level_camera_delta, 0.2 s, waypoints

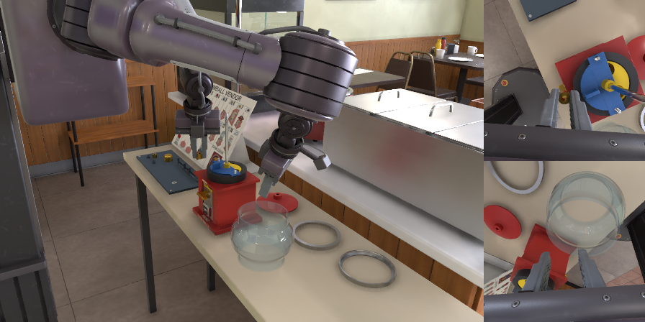R 67 427 861, -21 91 36, -46 23 -86, 37. L -107 410 1019, -1 97 25, 100 0 4, 14. Base. Camera 618, 1 39 92, 100 -1 0

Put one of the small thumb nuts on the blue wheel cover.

R510503484493532513500 L540490485499478499486 B500500500
